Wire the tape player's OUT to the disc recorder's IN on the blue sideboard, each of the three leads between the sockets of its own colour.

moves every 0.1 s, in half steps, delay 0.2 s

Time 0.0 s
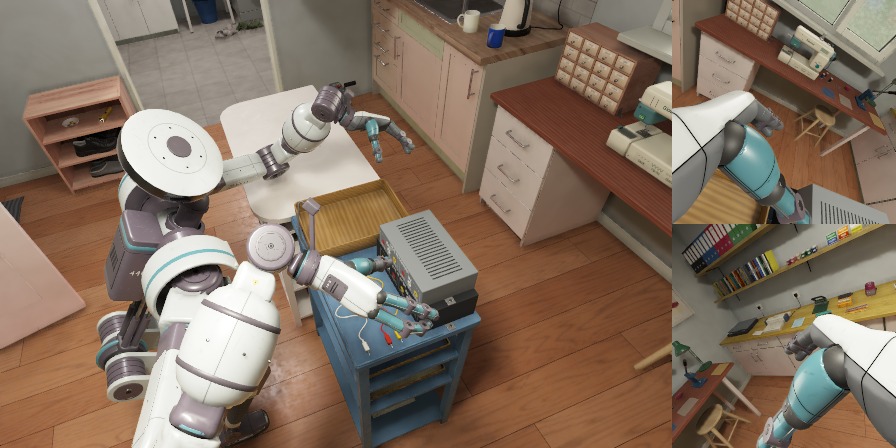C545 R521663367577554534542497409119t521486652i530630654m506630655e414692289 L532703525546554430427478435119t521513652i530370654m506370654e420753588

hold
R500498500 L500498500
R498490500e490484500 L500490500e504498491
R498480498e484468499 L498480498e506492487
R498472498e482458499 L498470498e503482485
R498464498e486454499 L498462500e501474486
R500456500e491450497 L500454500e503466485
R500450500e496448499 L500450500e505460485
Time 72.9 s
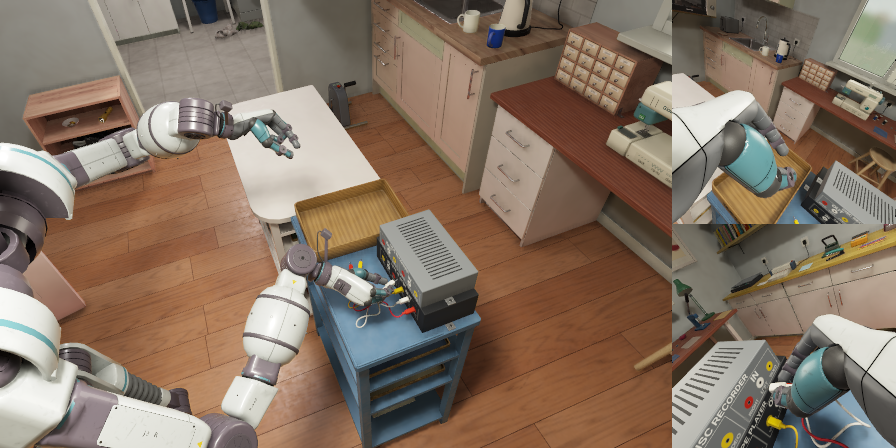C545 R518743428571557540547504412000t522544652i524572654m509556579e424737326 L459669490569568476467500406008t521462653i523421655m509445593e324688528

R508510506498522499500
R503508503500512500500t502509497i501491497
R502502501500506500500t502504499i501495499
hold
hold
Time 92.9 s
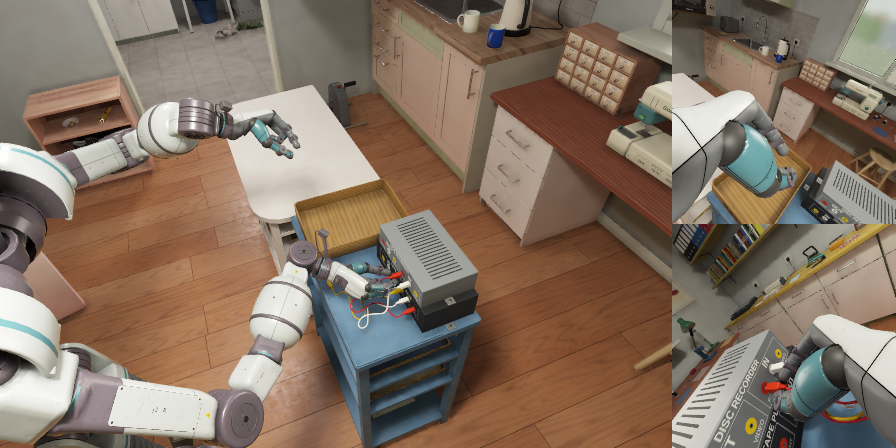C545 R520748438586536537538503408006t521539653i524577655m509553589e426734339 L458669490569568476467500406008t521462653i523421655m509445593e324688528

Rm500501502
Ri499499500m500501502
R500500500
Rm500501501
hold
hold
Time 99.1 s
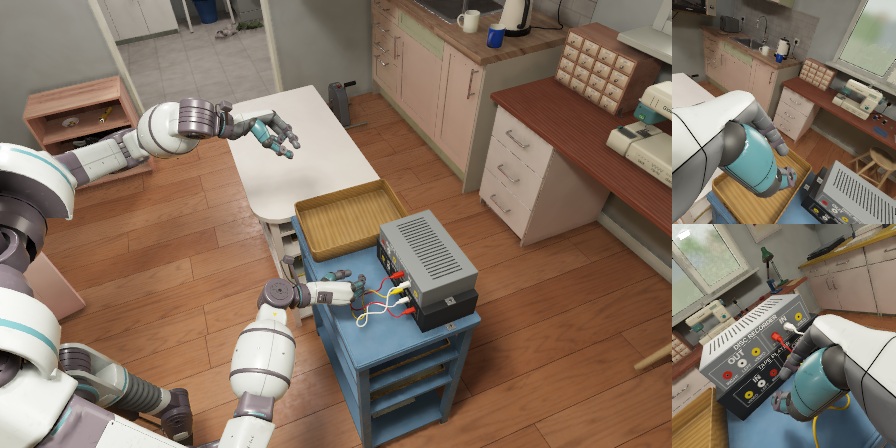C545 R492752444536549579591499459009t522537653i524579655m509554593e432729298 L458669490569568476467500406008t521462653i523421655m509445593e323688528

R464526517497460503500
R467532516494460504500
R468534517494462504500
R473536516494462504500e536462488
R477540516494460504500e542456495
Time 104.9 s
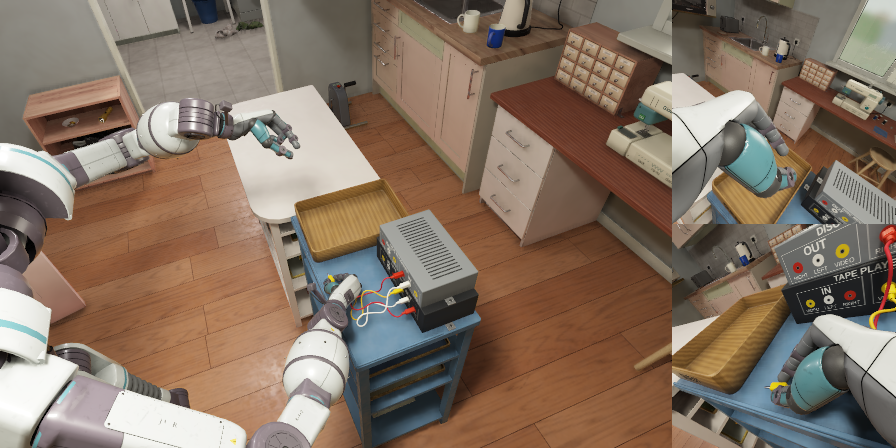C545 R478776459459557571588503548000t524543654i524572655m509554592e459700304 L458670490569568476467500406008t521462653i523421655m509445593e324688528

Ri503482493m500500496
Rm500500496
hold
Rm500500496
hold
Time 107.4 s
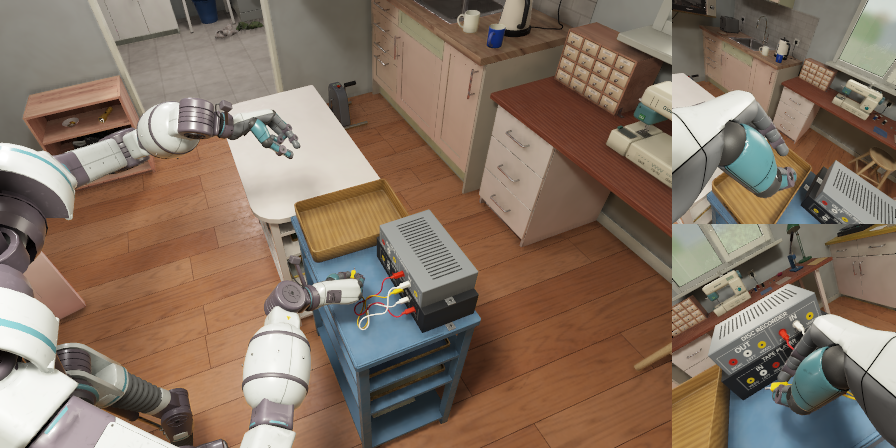C545 R495746439523557579595504469000t522545653i524572655m509556579e445714291 L458669490569568476467500406008t521462653i523421655m509445593e324688528

R542484464500540500500e496514533
R543488467500540500500e499514537
R545492468498540499500e498514543
R549494469498540499500e499512546
R550500472500540500500e499510550
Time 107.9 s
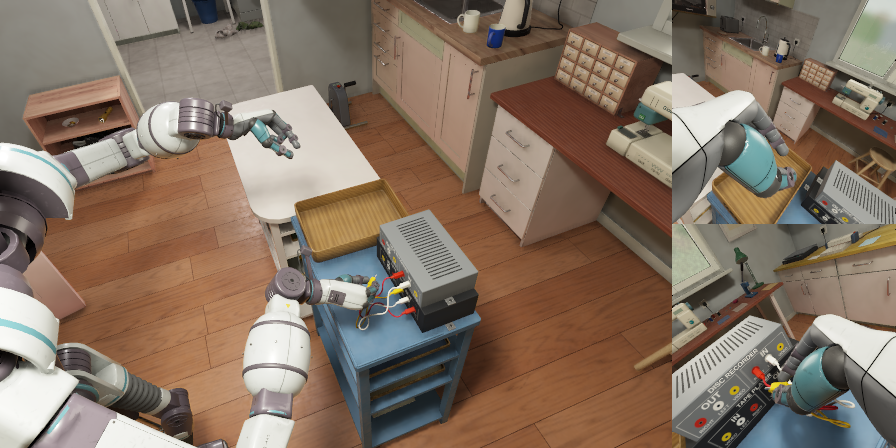C545 R508741427551558564576504435000t522545653i524572655m509556579e444719299 L458670490569568476467500406008t521462653i523421655m509445593e324688528

R552510473498542499500e494518558
R548514482498542499500e474536574
R536520492498540499500e454550589
R523522502500536500500e449550593
R513520506498534499500e454538589
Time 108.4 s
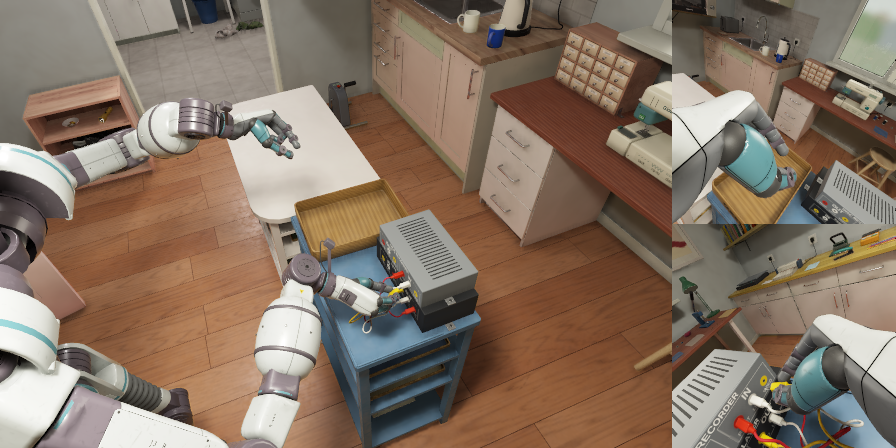C545 R520742420569558544552504414000t522545653i524572655m509556579e442723311 L459670490569568476467500406008t521462653i523421655m509445593e324688528

R506514507498526499500e468524571
R504506506499516497500
R503508503t504515495i503484494
R502504501t503510497i502489496m500500499
Rt502508498i501491497
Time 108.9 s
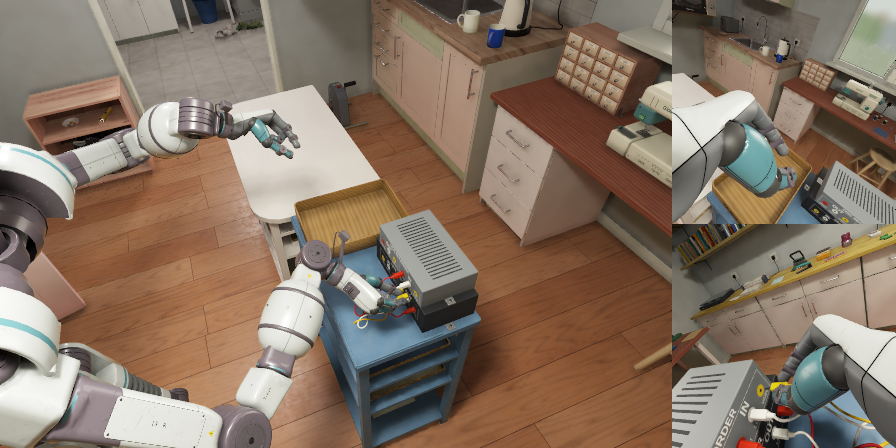C545 R524745420578558526529503404000t522545653i524572655m509556579e432731329 L458669490569568476467500406008t521462653i523421655m509445593e324688528

hold
hold
R503504503t501510497
R506504507i501490497
R508504506499498502500m500500501
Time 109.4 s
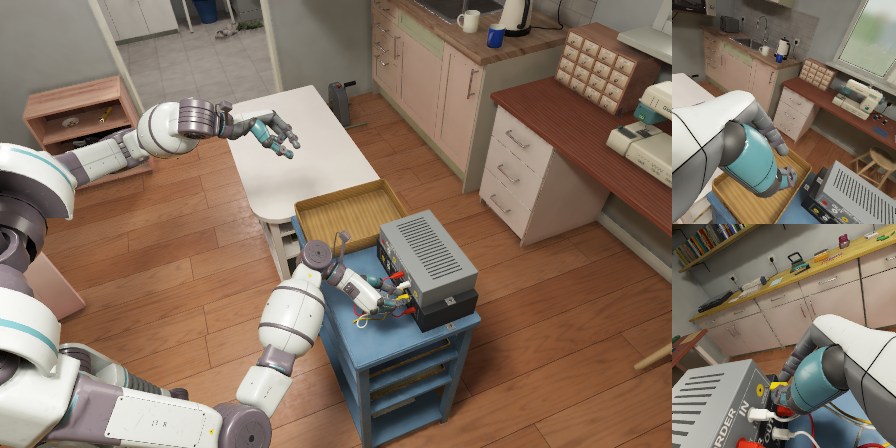C545 R525746420578557525528503404000t524544654i524572655m509556578e432731330 L458670490569568476467500406008t521462653i523421655m509445593e324688528

R508500506
R509500504
R509500504
hold
hold
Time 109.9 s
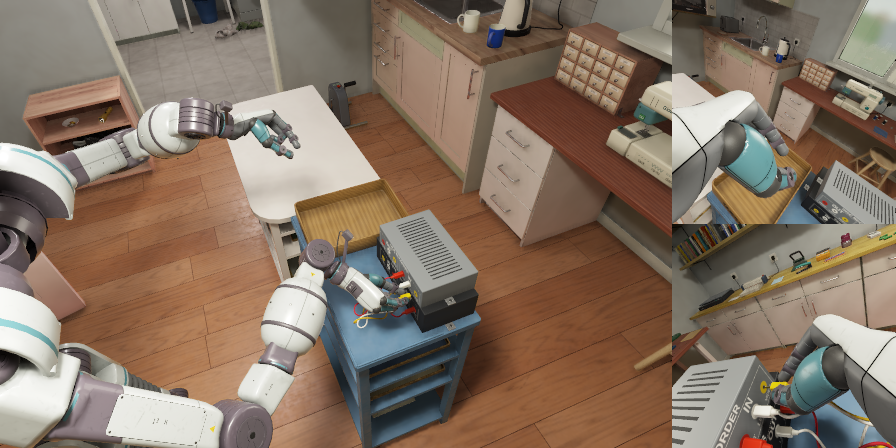C545 R527746421577558525529503404000t524544654i524573655m509556579e433730332 L459669490569568476467500406008t521462653i523421655m509445593e324688528

hold
R505498502499500502500
R510496502500500504500
R511496505i502489497
R511502505t502512497i502487496
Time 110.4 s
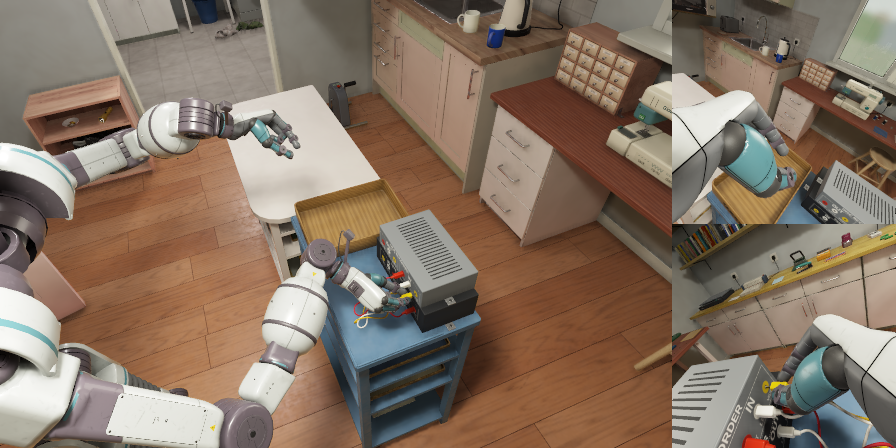C545 R528746421577558525529503404000t524544654i524573655m509556579e433730332 L458670490569568476467500406008t521462653i523421655m509445593e324688528

R509504504500502500500t502513496i502485495
Rt503515495i503484494
R508504501t503516495i503482494
Rt503518494i503481493
Rt502513496i502485495
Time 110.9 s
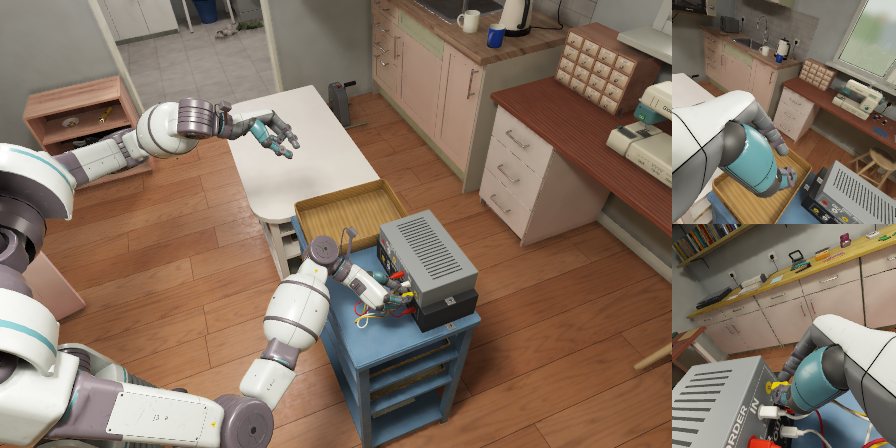C545 R528746422577559524528503404000t523545653i524573655m509556579e434729334 L458669490569568476467500406008t521462653i523421655m509445593e324688528

R504504500t501504499i501495499
R500504500t500499500i500501500
R500504500
Rt500499500
Ri500501500
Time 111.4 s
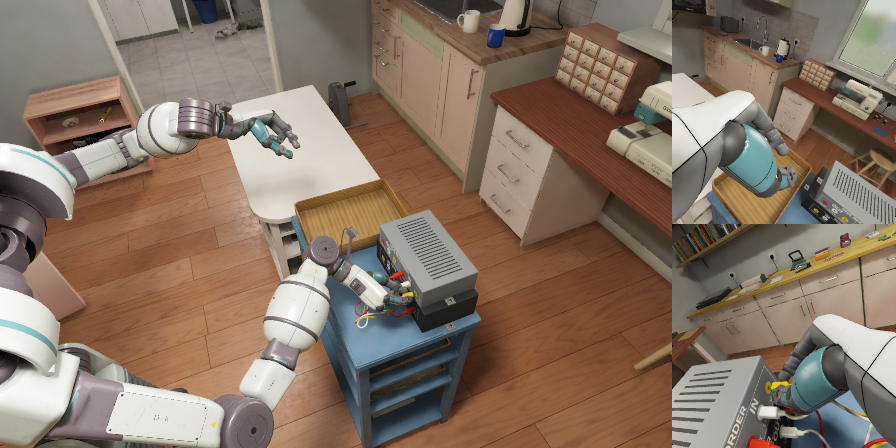C545 R528746422577559524528503404001t523544654i524574655m509556579e433729333 L458669490569568476467500406008t521462653i523421655m509445593e324688528

R501500498501498498500t501497500i500503500
R499504497502496490500t501496500i500504500
R495508496506492481500t500497500m500500501
R488512492509490475500t499498500i499500500m500501504
R484512491510490474500i500499500
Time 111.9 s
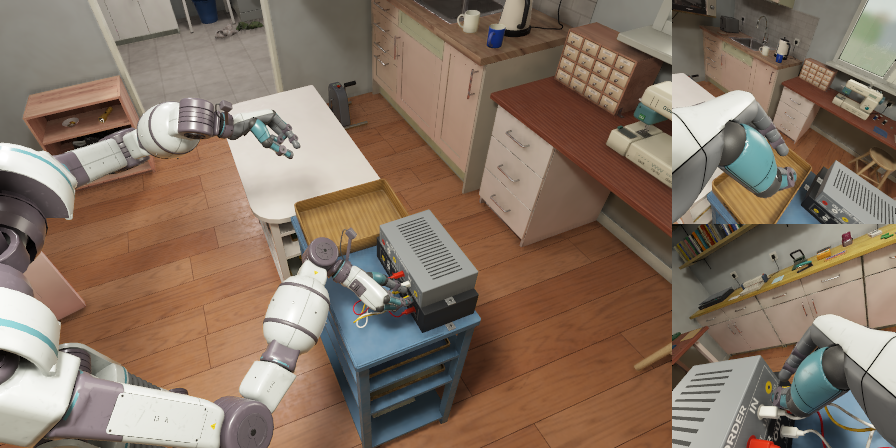C545 R528746422579556527530503405006t524540653i524578655m509556579e432731330 L459670490569568476467500406008t521462653i523421655m509445593e324688528

R486512492509490475500t499500500m500498507e462530468
R493508497508490477500t499500500m500499505e454532480
R496506498505494485500m500497506e467522490
R498500499503498493500m500498505
Rt499500500m500499505
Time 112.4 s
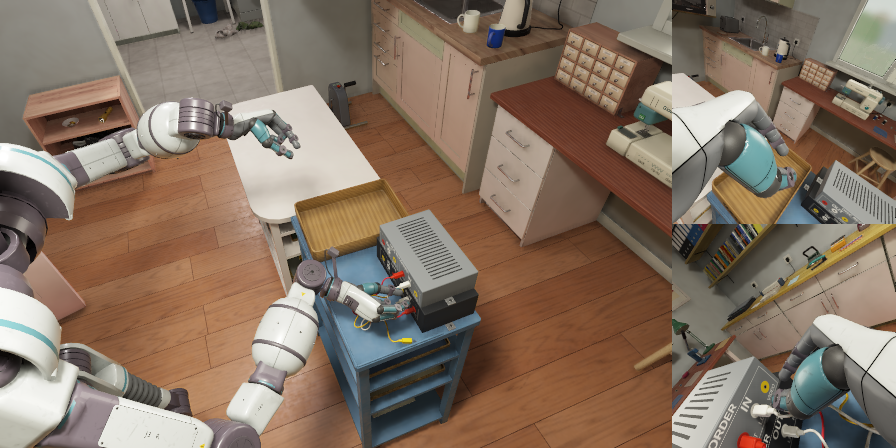C545 R526748421585538537539503408007t522539654i524577655m509555586e425737323 L458669490569568476467500406008t521462653i523421655m509445593e324688528

hold
hold
hold
R502500490498500504500
R502502477497498507500
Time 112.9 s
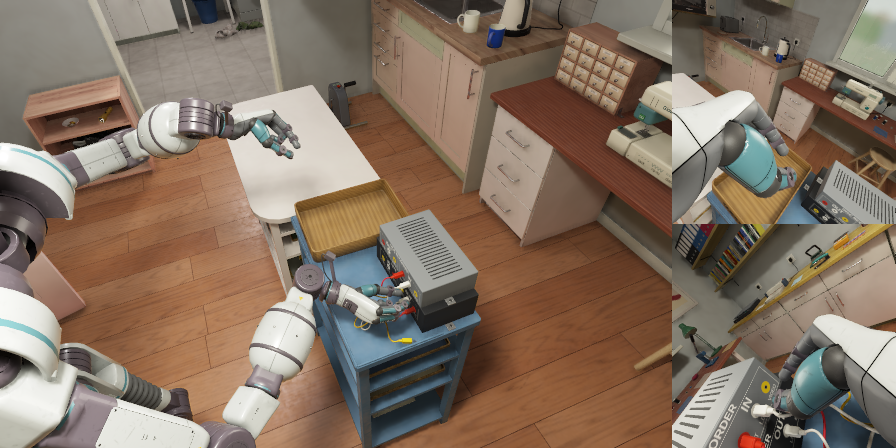C545 R526748421586534538539504408006t521539654i524577655m509554592e423738323 L459670490569568476467500406008t521462653i523421655m509445593e324688528

R502506461496498509500
R502514451495498511500e500500452
R502534446494496513500e497500448
R502554446494496513500e492502450
R500572461494496513500e487504466
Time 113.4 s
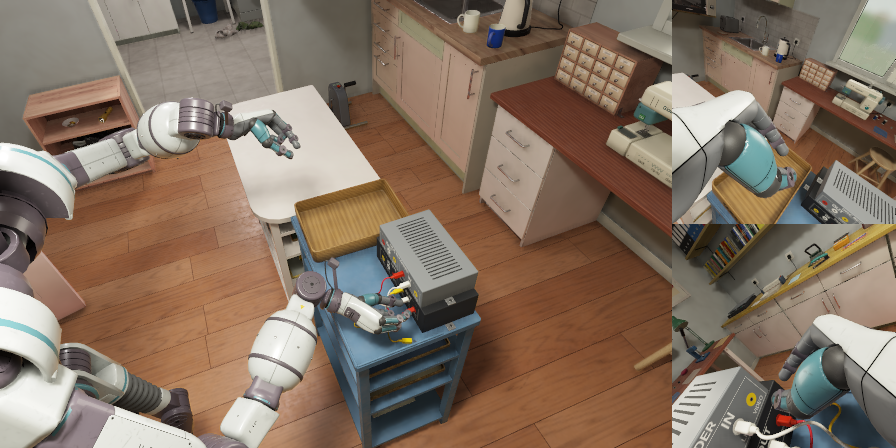C545 R526750412582542538541503409006t521539654i524577655m509554592e423738316 L458670490569568476467500406008t521462653i523421655m509445593e324688528

R502574477494496513500e490504483
R502562490494498513500e495504498
R503546497492498512500e500502504
R504526502495498511500e504498506
R502516501496498509500
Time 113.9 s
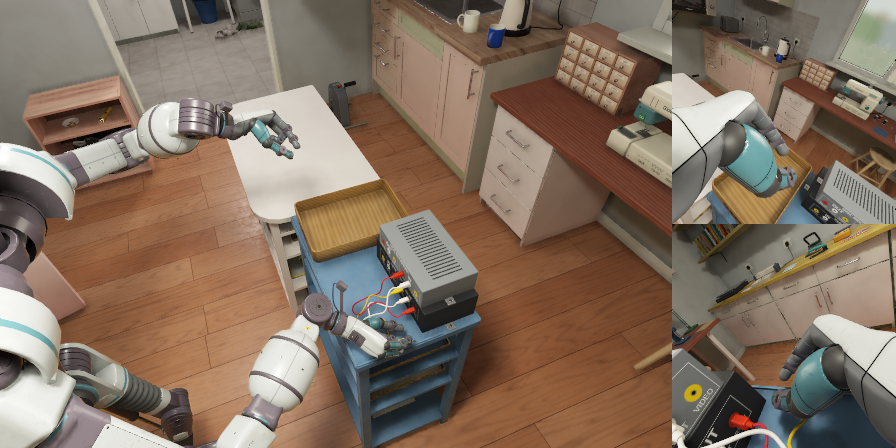C545 R526769405575554538543503410006t521539654i524577655m509554592e421739309 L459670490569568476467500406008t521462653i523421655m509445593e324688528

hold
hold
hold
hold
R504508502
R505514502
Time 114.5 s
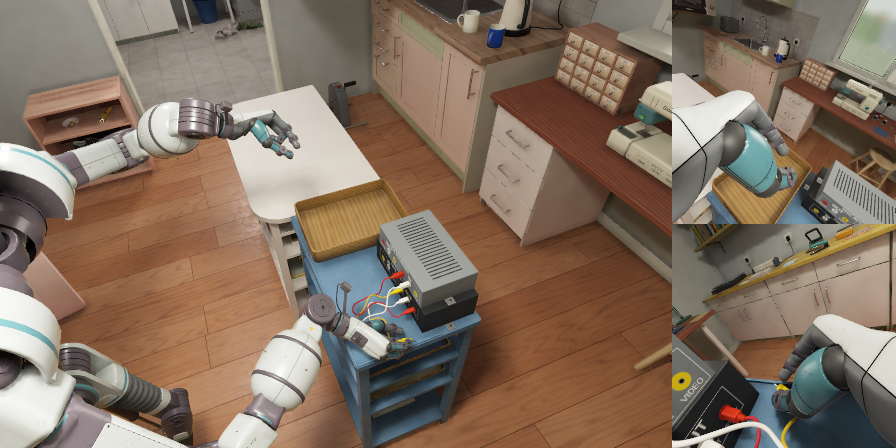C545 R526771405573557538544503410006t521539654i524577655m509554592e421738309 L458670490569568476467500406008t521462653i523421655m509445593e324688528

R501512507
R497506512
R495504515
R494504517
R492504518
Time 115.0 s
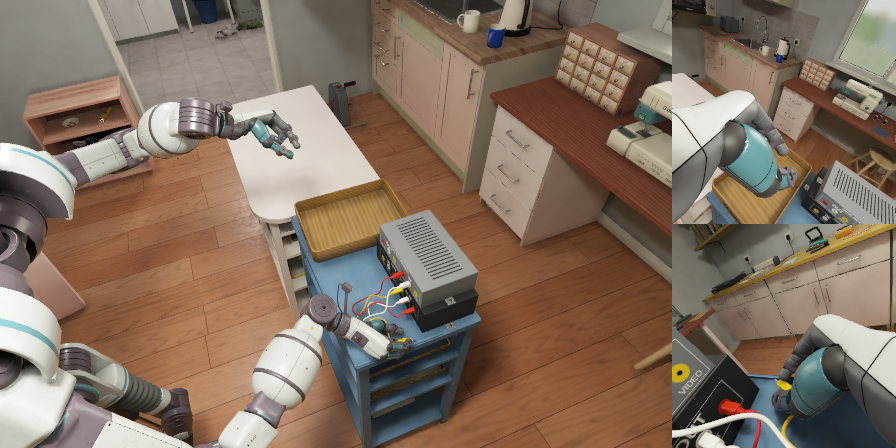C545 R526773407573557538544503410006t521539654i524577655m509554592e421739312 L459669490569568476467500406008t521462653i523421655m509445593e324688528

R493504516
R493502516i499499499
R496502514
R498502505
R501502498
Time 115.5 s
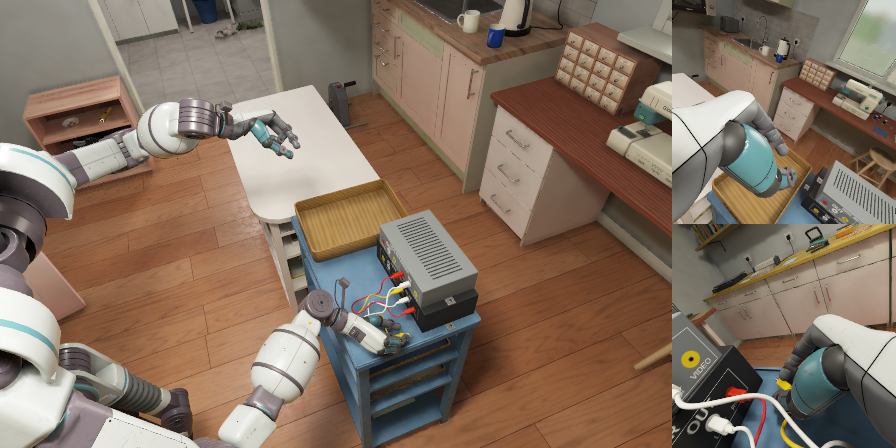C545 R525774411573557538544503410006t521539654i524577655m509554592e420739315 L458670490569568476467500406008t521462653i523421655m509445593e324688528

R502502496
hold
hold
hold
R501502503500510500500t500497500i499503501e505498522
R502502505500524500500i499504501e504498550
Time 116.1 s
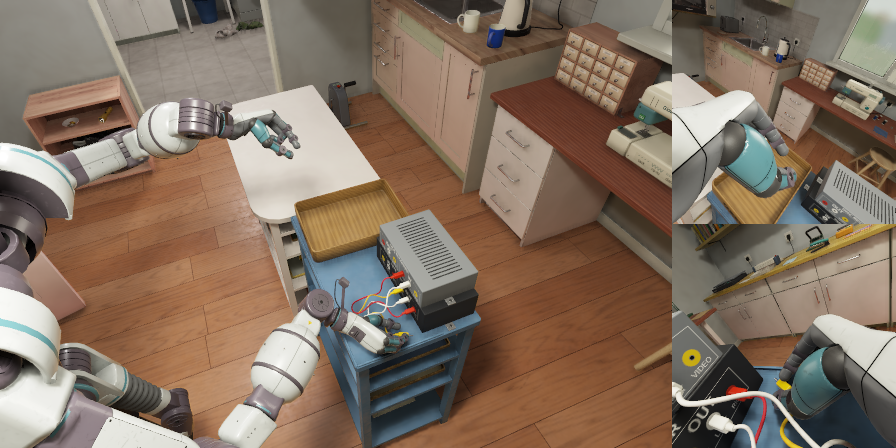C545 R525774410573557538544503410006t521539654i524576654m509554592e420739315 L458670490569568476467500406008t521462653i523421655m509445593e324688528

R502502510500532500500i499505501
R503502512500536500500i499505500
R506502511499538502500
R507502510499538502500
R506498507500530500500
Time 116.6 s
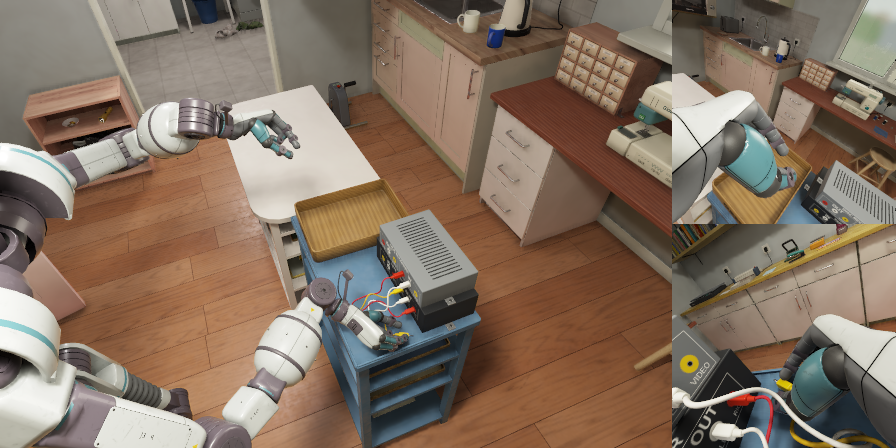C545 R525774411579557523525503403010t521536654i523579655m509554592e420739328 L458670490569568476467500406008t521462653i523421655m509445593e324688528

R503496503500522500500
R497496497500514500500
R490496493t502500499
R491500491i500499500
Ri500498500
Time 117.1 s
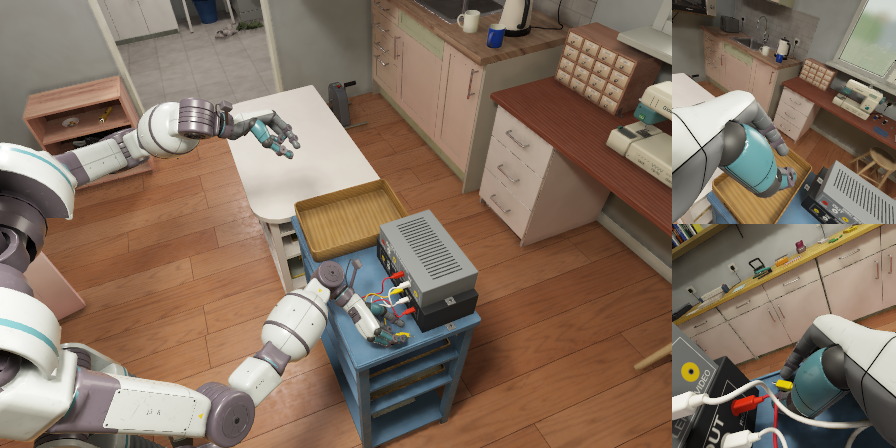C545 R525773412582557504502503400011t520536653i523582655m509554592e420737343 L459669490569568476467500406008t521462653i523421655m509445593e324688528

hold
Rt501500501
hold
R501500498500502500500t500499501i500498500
R502506495500510500500t499503500i500497500e508492517
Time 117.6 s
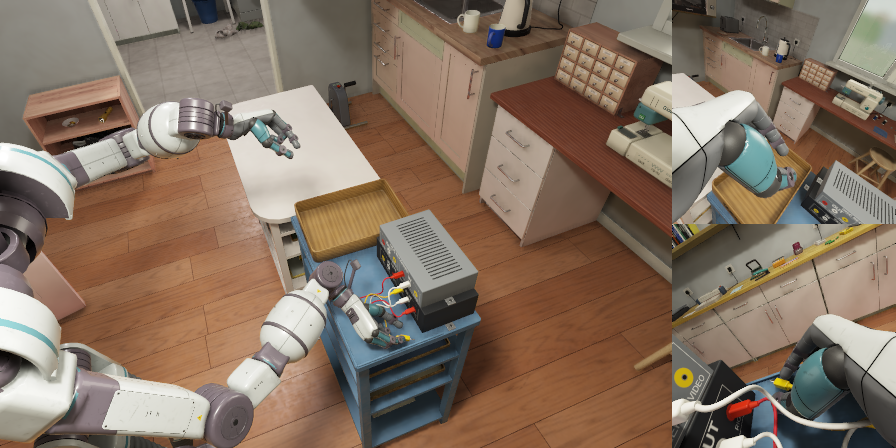C545 R525773411582557503502503400011t522536653i523580655m509554592e420737343 L459670490569568476467500406008t521462653i523421655m509445593e324688528

R505514494500518500500t500504499i501496499
R505516498500524500500t500510498i501491498m500500497
R501514503501522503500i501493498m500499496
R501506503499514502500i501495499m500500496
R501504498t500505499i501495499m500500496
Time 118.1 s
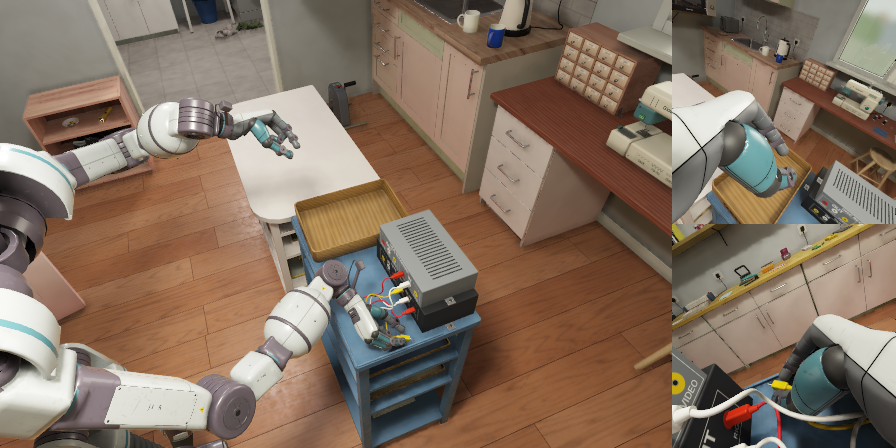C545 R525776409582557493489503401001t522542652i524573654m509554591e421734351 L459670490569568476467500406008t521462653i523421655m509445593e324688528

Rt500506499m500500496
Rt499504499i500496499m500500496
Rt499505499i500496499m500500496
R501506498t499511497i501490497
Rt500512497i502489497m500501497
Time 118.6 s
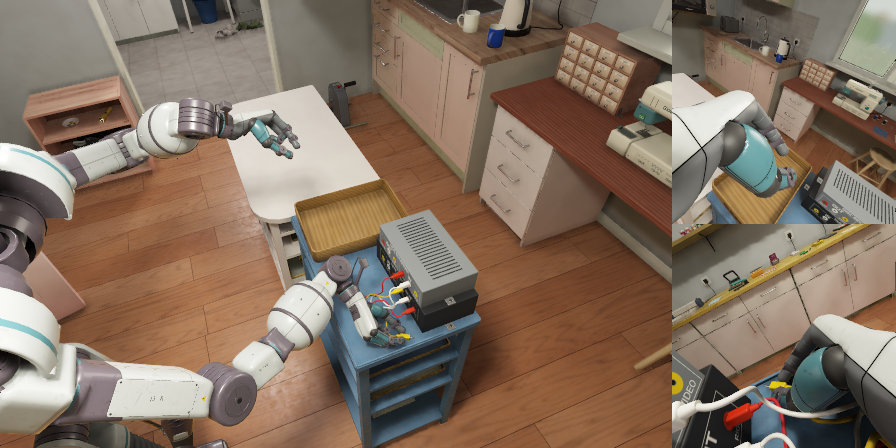C545 R525776409581557489485503401000t523543653i524573654m509554584e421733353 L458670490569568476467500406008t521462653i523421655m509445593e324688528

R501508498t500513496i502488496
Rt500514496i502487496
Rt499515495i502486495m500501499
R501504498t499516495i502485495m500501498
R499496493500498500500
R496482489500494500500
R493460486500486500500
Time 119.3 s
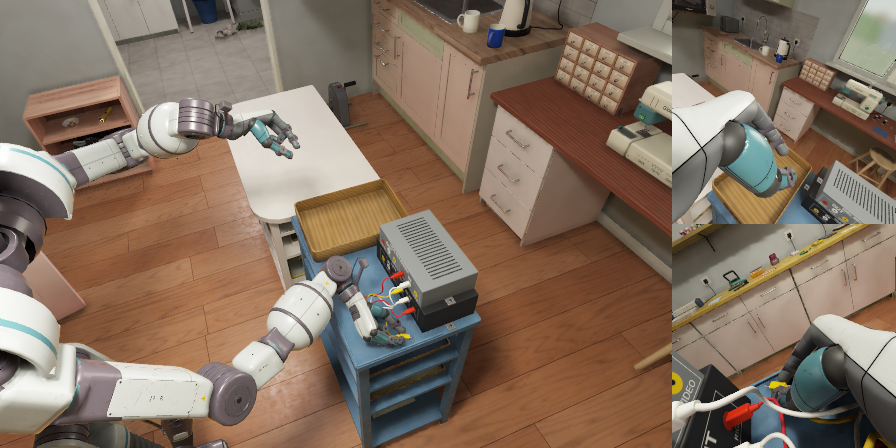C545 R525776409581557489485503401000t524544653i524572654m509556580e421733353 L458670490569568476467500406008t521462653i523421655m509445593e323688528

R490440487500480500500t502513496i502487496e503514434
R486426496500476500500t502511497i502489497e509510432
R488416508500474500500t502513496i502487495e512504444
R494414524500474500500t503515495i503484494e517496462
R500420535500474500500t503516495i503483494e521488477
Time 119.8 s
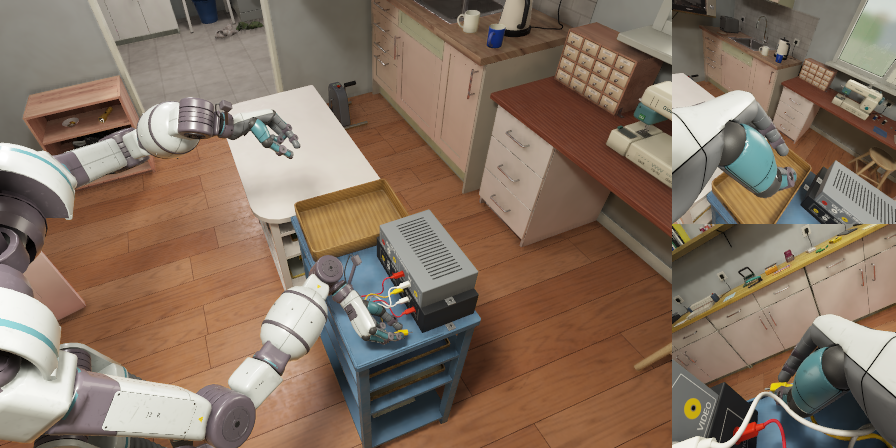C545 R523762408582557503501504400000t520545652i524572655m509556579e422737337 L458669490569568476467500406008t521462653i523421655m509445593e323688528

R506440540500474500500
R510462537500474500500
R512484527500476500500
R512494518500480500500t503514496i502486495
R508500510500488500500t503513497i502487496
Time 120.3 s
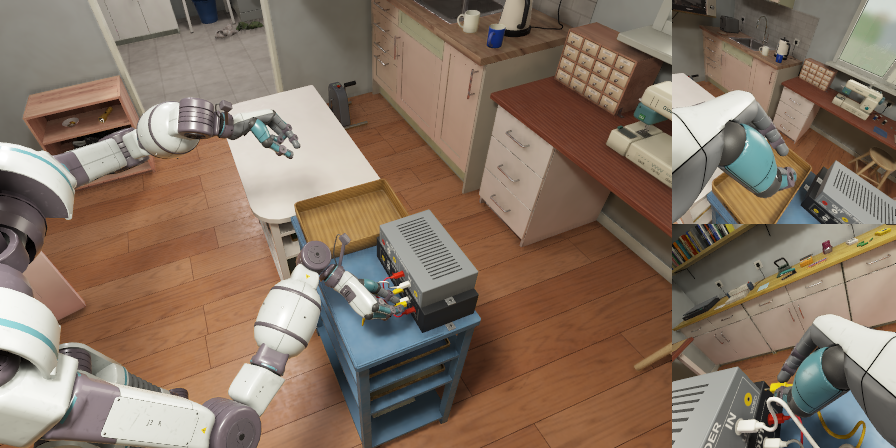C545 R523746417579558520522503402000t520545652i525572655m509556579e426735333 L458670490569568476467500406008t521462653i523421655m509445593e323688528

R504500506501494498500t502507498i500493498m500500499
R501500503501496498500t502507498
hold
Rt502508498
hold
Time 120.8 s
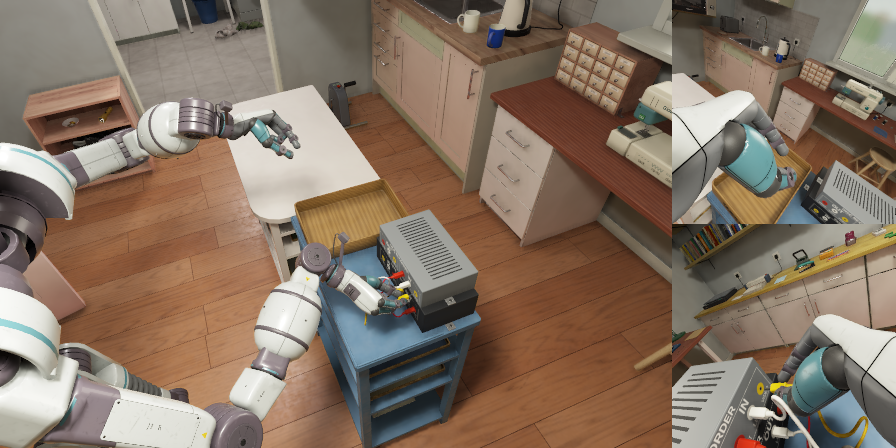C545 R525746420577557528532503405000t520544653i524572655m509556578e427735330 L459670490569568476467500406008t521462653i523421655m509445593e323688528

hold
R502502501
R504502502500506500500t502509497i501491497
R505502502501510498500
R507502503501508498500
R509502504t502510498
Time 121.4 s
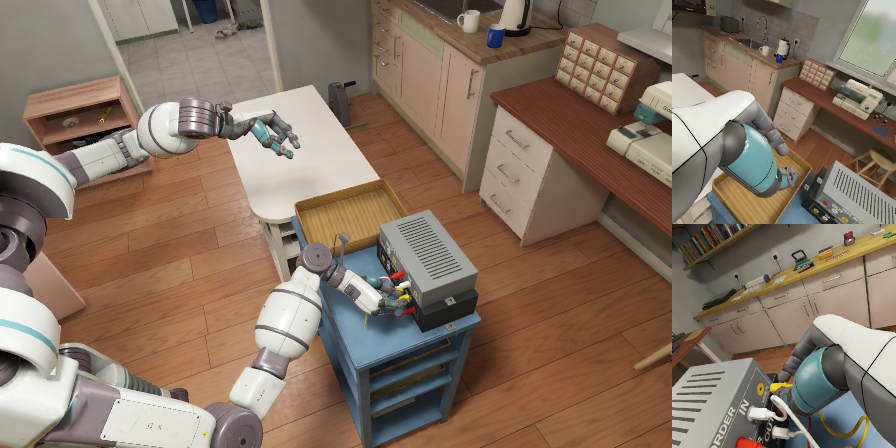C545 R525746420578557526530503405000t520544653i524572655m509556578e427735331 L458669490569568476467500406008t521462653i523421655m509445593e324688528

R509498504
R510500502
hold
hold
R502500501t503512496i502488496
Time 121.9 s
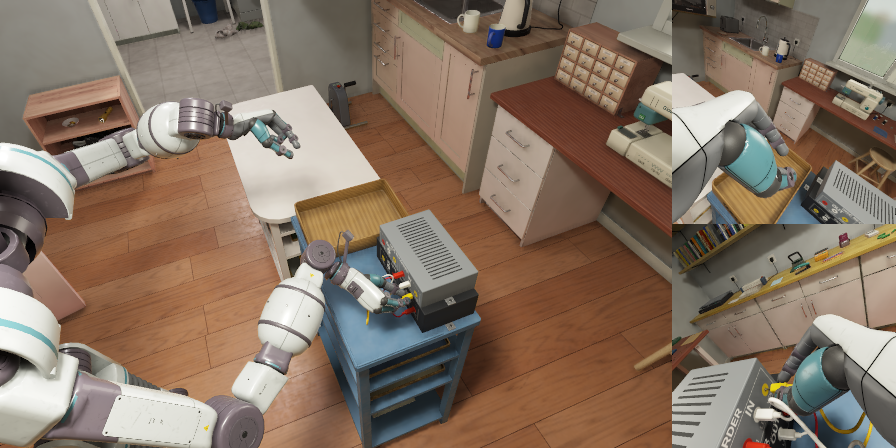C545 R527746421579556525528503404000t519544653i524572655m509556578e427734334 L458669490569568476467500406008t521462653i523421655m509445593e324688528

Rt503510497i502490497e507496499
Ri502489497
Rt503512496i502487496
Rt504515496i502485495
Rt504516495i503483494
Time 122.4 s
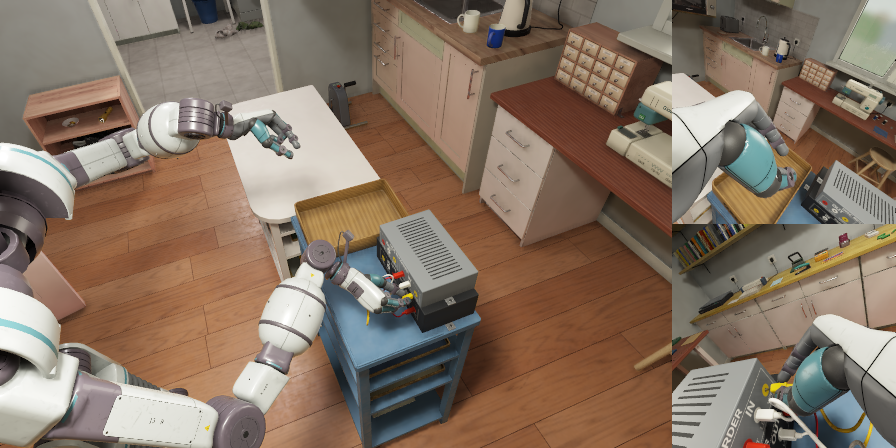C545 R527746421579556525528503404000t519545653i525572655m509556578e428733334 L458669490569568476467500406008t521462653i523421655m509445593e324688528

R501502503501504498500t504518494i503482493
R499504506502510495500t504519494i503480493
R501504507502510495500i502481493
R506504507i502482493
hold
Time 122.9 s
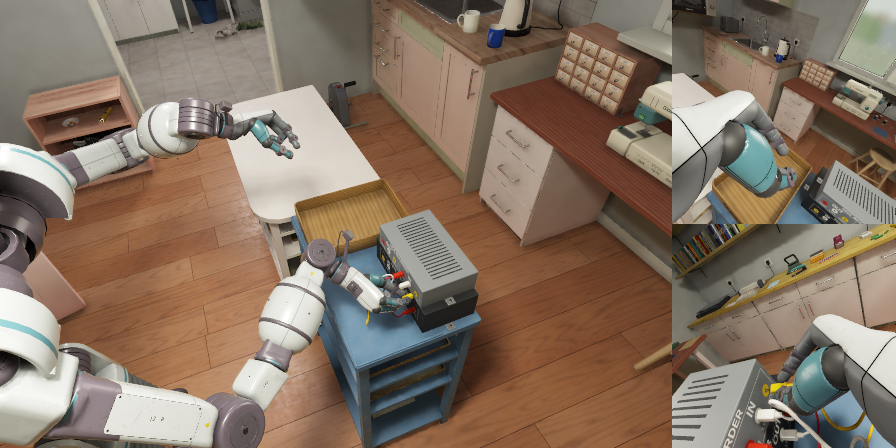C545 R527746421581554522524504403000t519545653i525571655m509556578e428733336 L458669490569568476467500406008t521462653i523421655m509445593e324688528

hold
R505502502
hold
hold
R503500499509500504500t505517494i503483494
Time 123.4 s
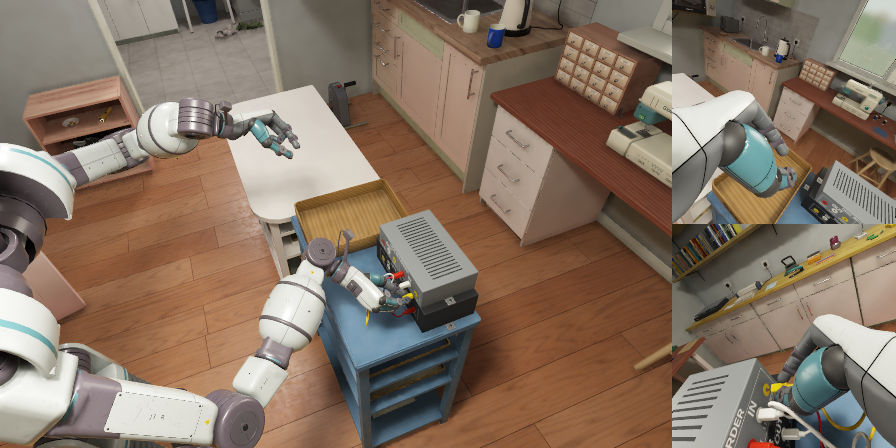C545 R528746421582554521523504403000t518545653i524571655m509556578e427733338 L458669490569568476467500406008t521462653i523421655m509445593e324688528

R500500496518500508500t505517495
R500500496528500510500t505516495i503484495
R501502494532500512500t505514496i502486496e485514485
R502500495536500512500t504512496i501488496
R502502495534498513500t504508498i501492498
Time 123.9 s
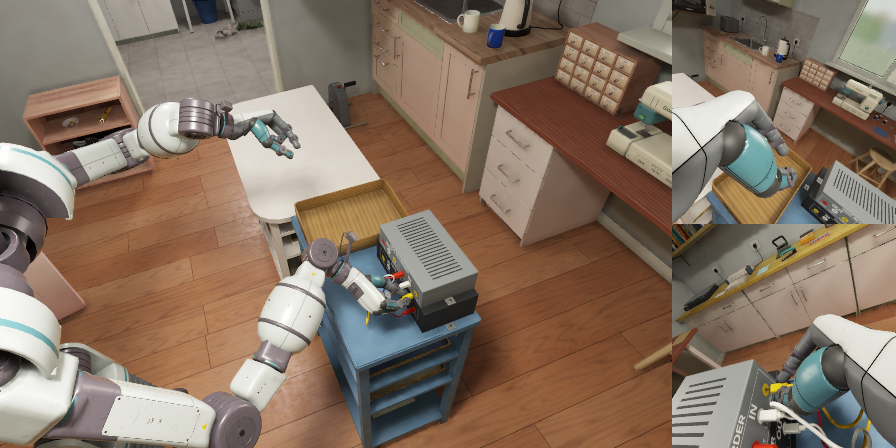C545 R527746421579555529522520404000t518545653i525571655m509556578e425735336 L459670490569568476467500406008t521462653i523421655m509445593e323688528

R503502497526498510500t504509498
R504500500517500506500t503509498
R505502502509500504500t503510498i501490497
R507500503t503512497i501488496
R507502503t504513496i502487495
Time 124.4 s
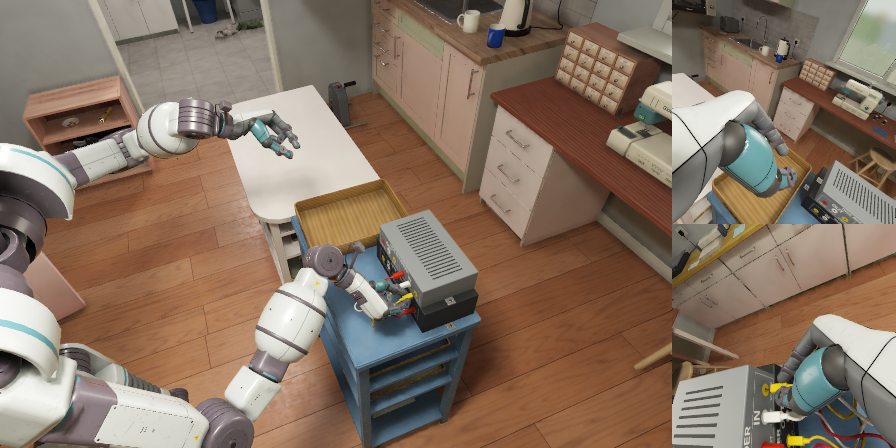C545 R528746420574552542519543412000t519544653i525572656m509556578e421738333 L458669490569568476467500406008t521462653i523421655m509445593e324688528

Rt504515496i502485495e507494499
R505502502t505516495i503484495
Rt505517495
Ri503483494
R505502504496500498500
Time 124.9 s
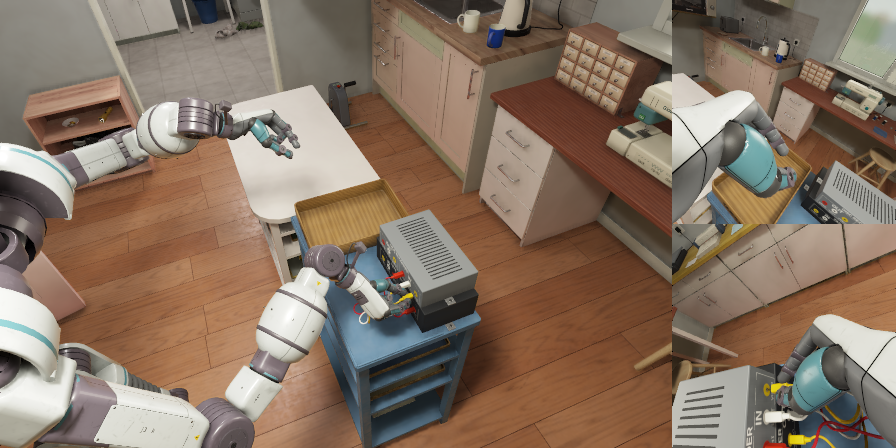C545 R528746420574553543519544412000t518545653i524571655m509556578e422738333 L458669490569568476467500406008t521462653i523421655m509445593e324688528

R504500506489500495500
R504500506481500494500
R504502506481500494500
R504502506484500493500
R504502506484500493500
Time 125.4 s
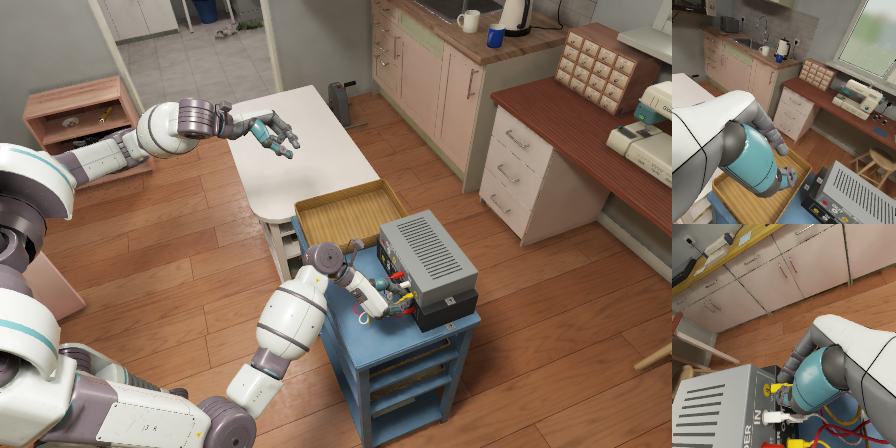C545 R528746421575554538520536409000t518545653i525571655m509556578e423737334 L458669490569568476467500406008t521462653i523421655m509445593e324688528

R504500506483500494500
R506500507483500494500e515488505
R505502504487500494500
R505502502493500497500
hold
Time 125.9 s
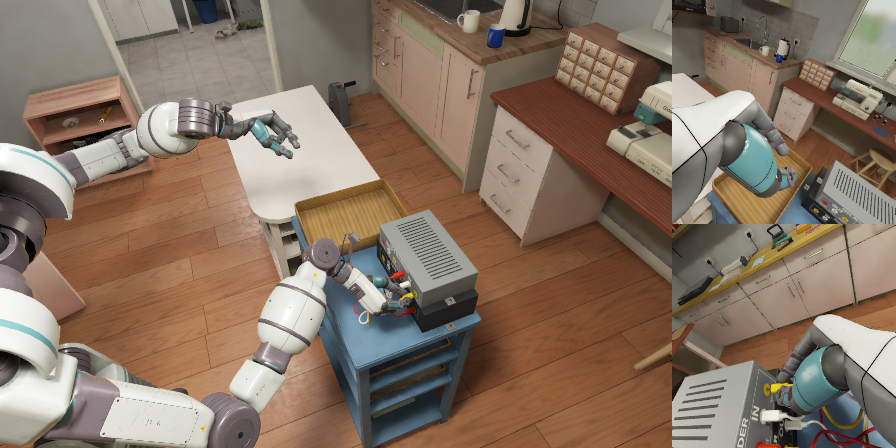C545 R528746421578555530522521405000t518545653i525571655m509556578e425735336 L458669490569568476467500406008t521462653i523421655m509445593e324688528

hold
hold
R499502502
R496502500
R496500500
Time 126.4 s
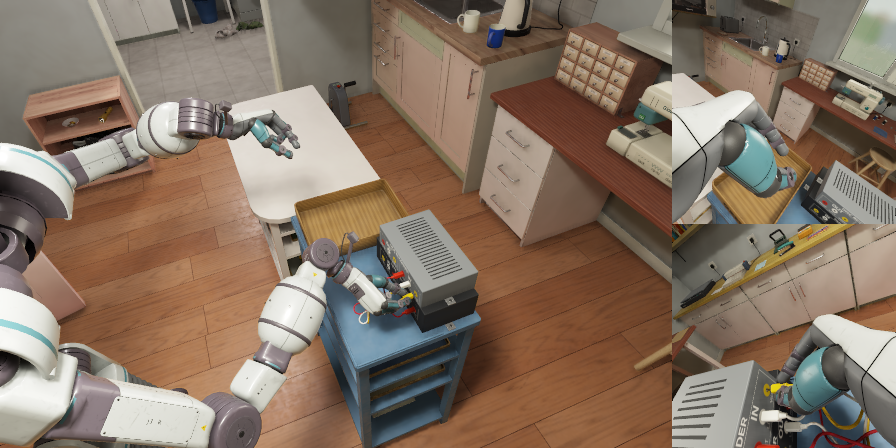C545 R528746421579555529522520404000t518545653i525571655m509556578e425735336 L458669490569568476467500406008t521462653i523421655m509445593e324688528

Rt505512496i502489496
R500498500t505509498i501493498
R504500502t504509498
R505500502m500500501
R507500503i501491497
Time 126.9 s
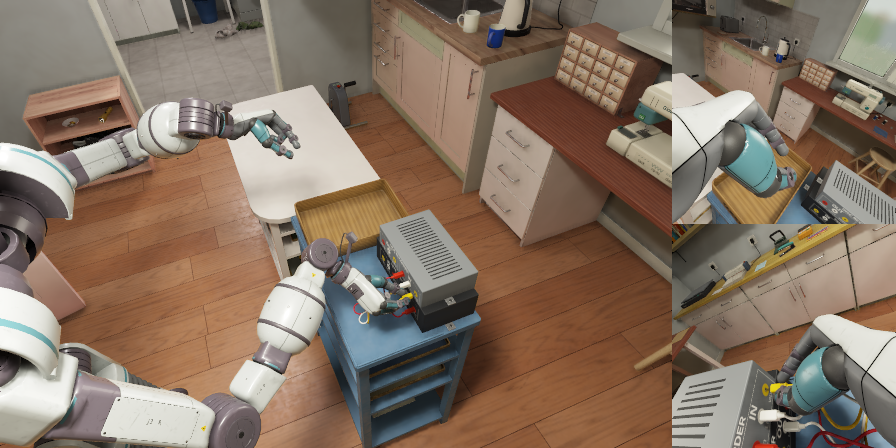C545 R527746421579555529522519404000t519544653i525572655m509556578e425735336 L458670490569568476467500406008t521462653i523421655m509445593e324688528

R508500501t503511497i501489496
Rt504512496i502488496
Rt505514496i502486496
Rt505515495i502485495
Rt505516495i502483494
